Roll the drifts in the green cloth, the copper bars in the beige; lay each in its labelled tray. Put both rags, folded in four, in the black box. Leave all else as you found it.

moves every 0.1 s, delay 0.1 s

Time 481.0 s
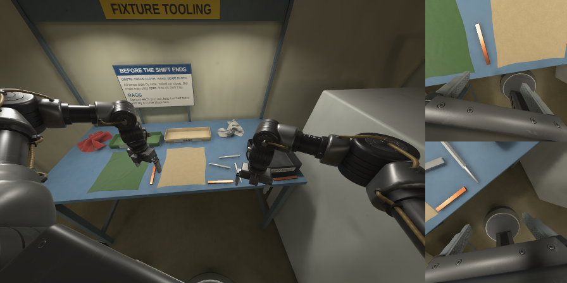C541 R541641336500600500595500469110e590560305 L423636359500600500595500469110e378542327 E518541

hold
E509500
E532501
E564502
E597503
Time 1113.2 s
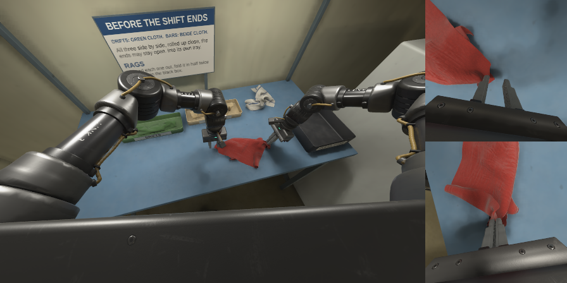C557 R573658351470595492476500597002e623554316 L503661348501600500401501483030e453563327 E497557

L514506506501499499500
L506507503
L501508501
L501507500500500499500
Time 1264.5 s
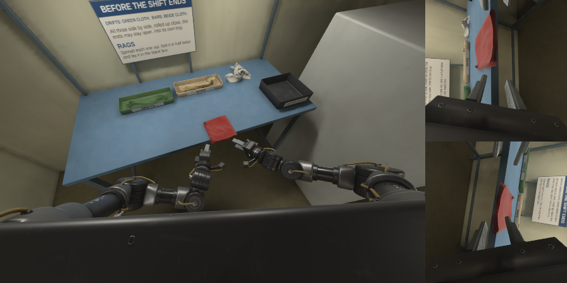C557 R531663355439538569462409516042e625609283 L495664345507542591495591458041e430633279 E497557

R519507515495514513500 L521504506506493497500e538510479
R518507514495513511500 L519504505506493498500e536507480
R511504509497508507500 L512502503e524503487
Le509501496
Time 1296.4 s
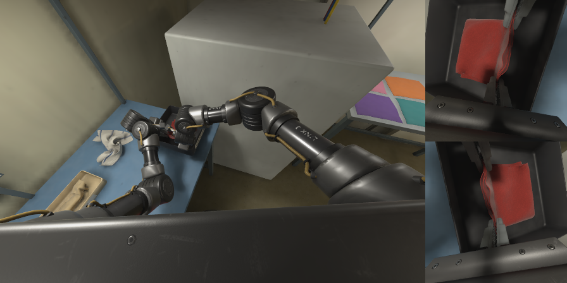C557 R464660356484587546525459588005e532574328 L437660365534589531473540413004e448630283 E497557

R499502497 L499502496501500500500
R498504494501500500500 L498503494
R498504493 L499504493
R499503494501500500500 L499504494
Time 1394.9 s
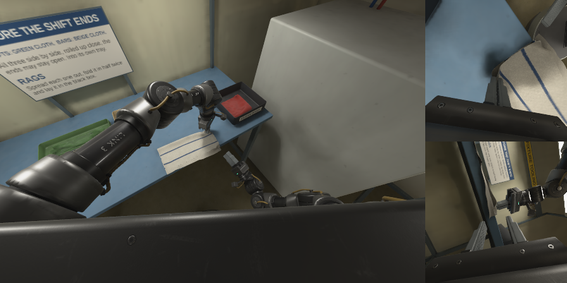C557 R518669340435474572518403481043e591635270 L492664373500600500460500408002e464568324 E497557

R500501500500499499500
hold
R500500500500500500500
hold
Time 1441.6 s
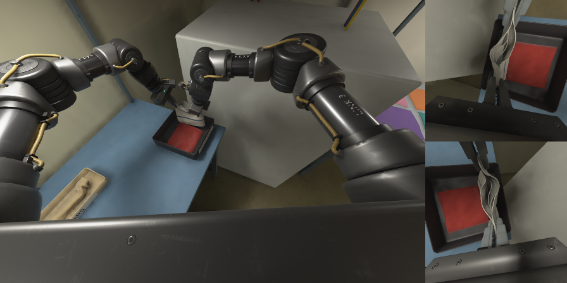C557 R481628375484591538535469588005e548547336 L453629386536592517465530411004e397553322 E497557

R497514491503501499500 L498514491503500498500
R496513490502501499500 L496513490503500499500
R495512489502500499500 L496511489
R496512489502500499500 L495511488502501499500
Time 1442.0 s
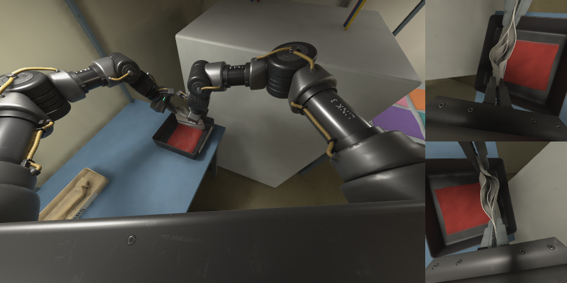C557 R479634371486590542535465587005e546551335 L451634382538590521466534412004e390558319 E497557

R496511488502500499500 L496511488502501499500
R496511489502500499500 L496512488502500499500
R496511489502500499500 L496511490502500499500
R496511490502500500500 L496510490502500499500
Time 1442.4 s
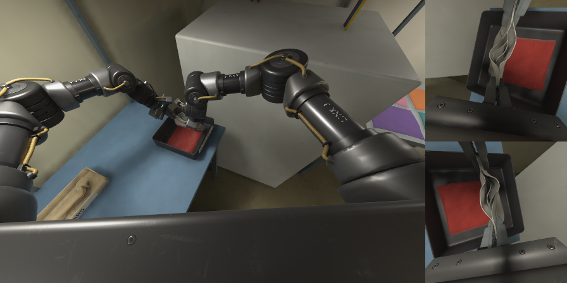C557 R477638367487589544534462586005e543554335 L449639378539589523466537414004e384562315 E497557

R496510490502500500500 L496510490502500499500
R496510490502500499500 L497510490
R496510490502500499500 L496511490502500500500
R496510490 L496510490
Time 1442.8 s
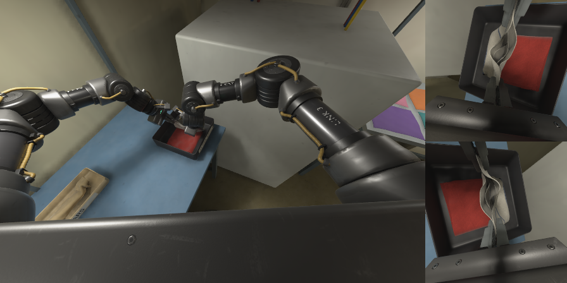C557 R475643363488588546534460585005e540557334 L448643373540588526467540415004e380565312 E497557

R496510490502501500500 L496510489502500499500
R497510490502501499500 L496510490502500499500
R497511490502500499500 L497510490
R496510491 L497510490501500499500
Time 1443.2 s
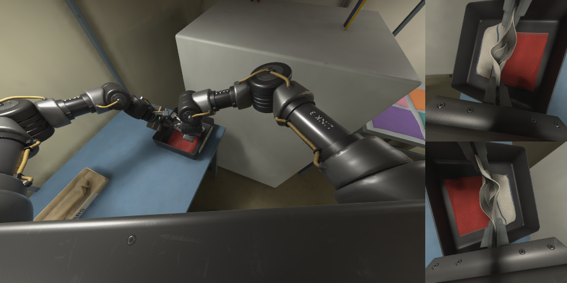C557 R474647358489587549534457584005e537561332 L446647369540587528467542415004e376569308 E497557

R496510491502500500500 L497510491502500499500
R497510491 L496511491
R497511490502500499500 L496511491502500500500
R496510491 L496510491
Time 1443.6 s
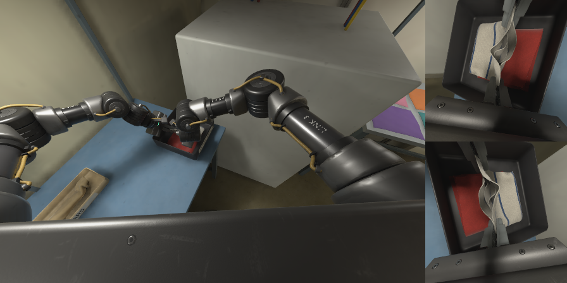C557 R472651354489586551533455583005e534565331 L444652365541586530468544416004e373572304 E497557

R497509493 L498509492501501499500
R498507495501500500500 L498507495501500499500
R499506496 L499506496
R499506496 L499506495501500500500
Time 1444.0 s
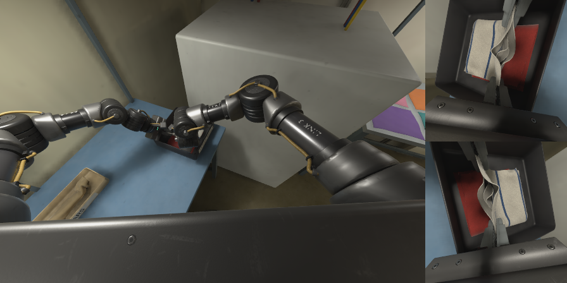C557 R471654352489585552533454582005e532567329 L444655363542585531468546417004e371574302 E497557

R498507495501500499500 L498507495
R498507495 L498506496
L499504498501500499500
L500502499
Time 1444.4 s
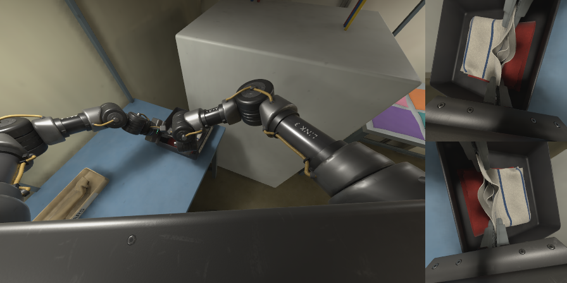C557 R471657350490585552532453582005e530569328 L443657361542585532468547417004e371576300 E497557

hold
hold
hold
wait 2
L501500500
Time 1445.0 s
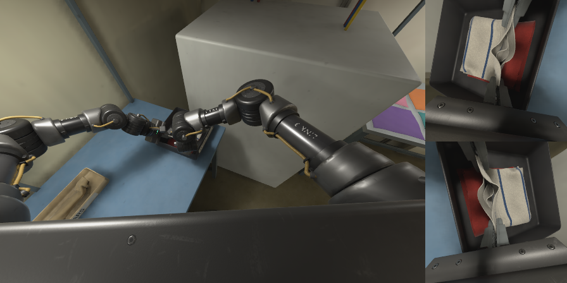C557 R470657350490585552532453582005e530569328 L443657361542585532468547418004e370576300 E497557

hold
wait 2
R500503499 L500502499
R500505498 L500504498
R500506497 L499505497
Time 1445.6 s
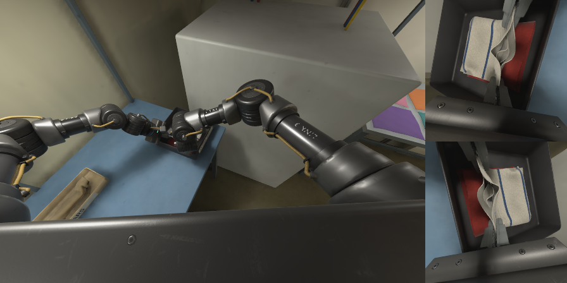C557 R470657350490585552533453582005e530570328 L443658361542585532468547418004e370576300 E497557

R499505497 L499504498
hold
R500502499 L500501499
hold
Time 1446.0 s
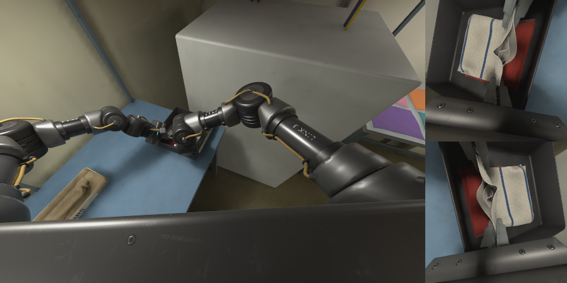C557 R470659349490585553532453582005e530571328 L443659360542585532468547418004e370577300 E497557

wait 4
R501501500
hold
hold
hold
R500501500500501500510 L500500500500500501510
R500500500500501500504 L500500500500500501505
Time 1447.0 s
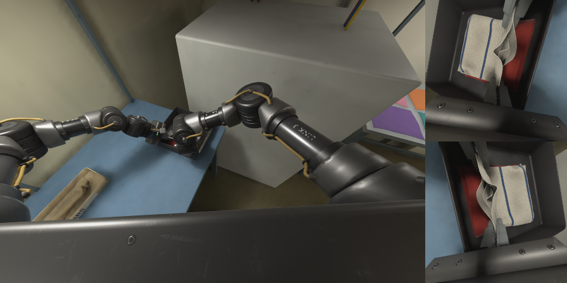C557 R470659349490585553533453582005e530571328 L443659360542585532468547418004e370577300 E497557

R500500500500500500505 L501500500500500500506
R501499500 L500499500
R501499500500500500516 L500499500500500500516
R500499500
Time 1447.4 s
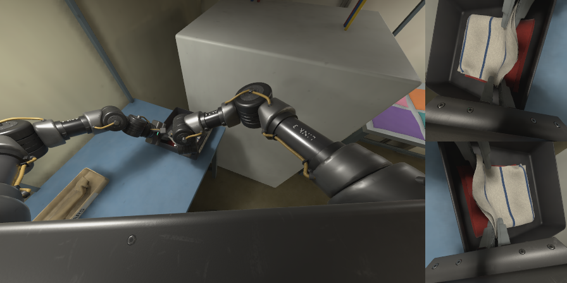C557 R471659349490585552533453582019e530571328 L443659360542585532468547418022e370577300 E497557

hold
L500500500
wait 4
R500498499 L500498500
R500493499 L500493500
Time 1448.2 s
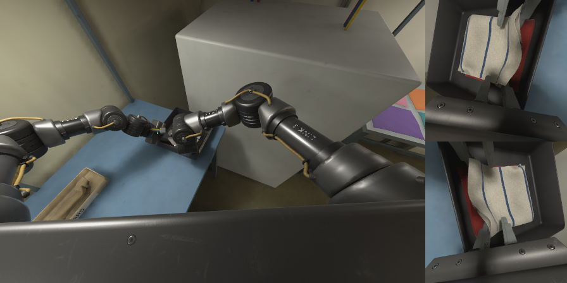C557 R470659349490585552533453582023e530571328 L443658360542585532468547418024e370576300 E497557

R500490500499500501500 L500490500
R501489500 L500489500499500500500
R501490500 L501490499
R500490500 L501489500
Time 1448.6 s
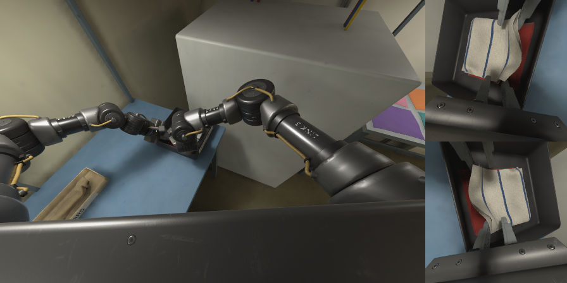C557 R471654349490585552533454582023e531568329 L443654360542585531468546417024e369574300 E497557

R500487501499500500500 L500487500499500501500
R501484501498500501500e503484504 L500484501498500501500
R501482501498500501500e505484505 L502482501497501501500
R501481501498500501500e505487504 L502480502
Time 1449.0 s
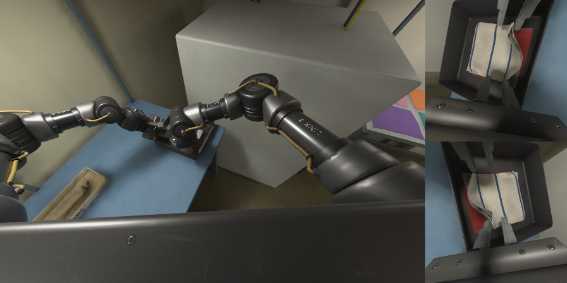C557 R471648350489586550534456583023e532563330 L443648360541586530468544416024e370570302 E497557

R501481501497500501500e503483503 L501481501498500501500
R501481501e502476504 L500481501497500501500
R503478501498500501506e503472503 L499479503497500501505
R506475499e504468504 L495477505497500501500
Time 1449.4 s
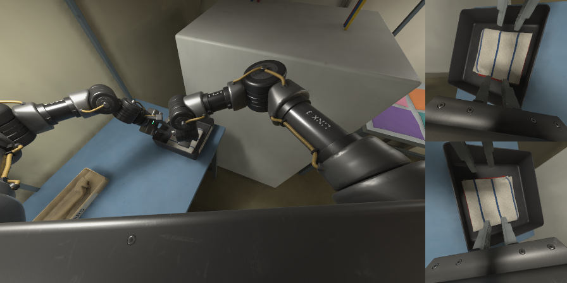C557 R471640350488587548534459584023e533554332 L443640361540588526467541415024e370564304 E497557

R509473498498500500511e505465502 L493474506497500501510
R510472497498500500500e507463501 L492472506497500501500
R510473496498500500505e508465500 L492473505497500502506
R510473497499500501500e510470500 L492473506497500502500
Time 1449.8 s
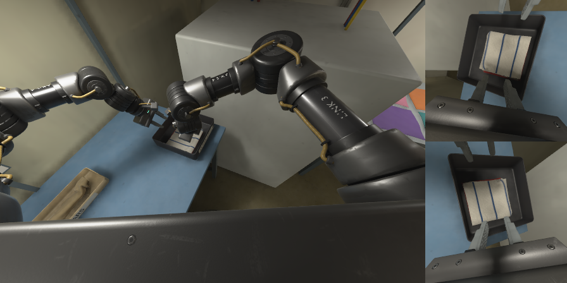C557 R475628349487588545534461586039e536539332 L440629363539589523466537413040e370556305 E497557

R508479497499500501500 L494480505
R504490499499500500500 L497490503
hold
hold
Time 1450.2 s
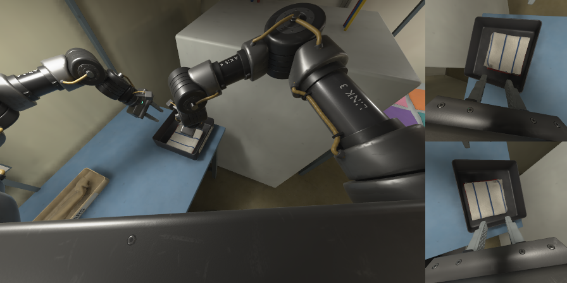C557 R477621348487589544535462586039e538534333 L438621365538590521466534413040e370552306 E497557

R499500500
hold
L501500499
hold
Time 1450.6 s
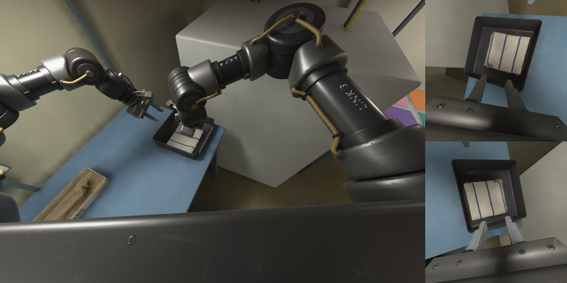C557 R477621348487589544535462586039e539534332 L438622365538590521466534413040e371552306 E497557

R500500500
hold
hold
hold
